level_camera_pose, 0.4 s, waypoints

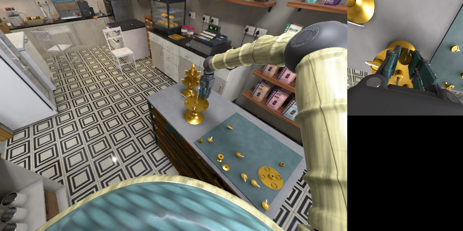R 217 593 732, 0 100 0, 61 0 -80, 30. Base. Camera 1642, 0 74 67, 100 0 0
R554648433500600500561500420030 B500500500

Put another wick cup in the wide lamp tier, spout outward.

R554651433500600500561500420025
